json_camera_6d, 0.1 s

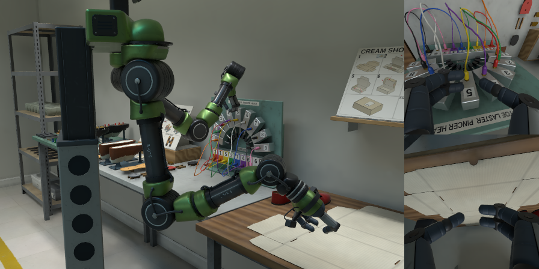R 331 267 1037, 46 74 49, -62 -13 78, 23, tips 0 -20 130, 12 20 130, -12 20 130. L 139 -121 1888, 10 89 45, -55 -33 77, 23, tips 0 20 130, 12 -19 130, -12 -19 131. Base. Camera 564, -1 -99 -17
{"right": {"position": [0.331, 0.267, 1.037], "rotation": [-0.635, 0.664, -0.395, -0.618, -0.129, 0.776], "gripper": 0.023, "thumb": [0.000, -0.020, 0.130], "index": [0.012, 0.020, 0.130], "middle": [-0.012, 0.020, 0.130]}, "left": {"position": [0.139, -0.121, 1.888], "rotation": [-0.829, 0.325, -0.456, -0.551, -0.327, 0.768], "gripper": 0.023, "thumb": [0.000, 0.020, 0.130], "index": [0.012, -0.019, 0.130], "middle": [-0.012, -0.019, 0.131]}, "base": [0.000, 0.000, 0.000]}

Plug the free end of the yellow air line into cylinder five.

{"right": {"position": [0.331, 0.267, 1.038], "rotation": [-0.635, 0.664, -0.395, -0.618, -0.129, 0.776], "gripper": 0.023, "thumb": [0.000, -0.020, 0.130], "index": [0.012, 0.020, 0.131], "middle": [-0.012, 0.019, 0.130]}, "left": {"position": [0.135, -0.124, 1.888], "rotation": [-0.828, 0.322, -0.459, -0.551, -0.320, 0.771], "gripper": 0.023, "thumb": [0.000, 0.020, 0.129], "index": [0.012, -0.019, 0.130], "middle": [-0.012, -0.019, 0.131]}, "base": [0.000, 0.000, 0.000]}
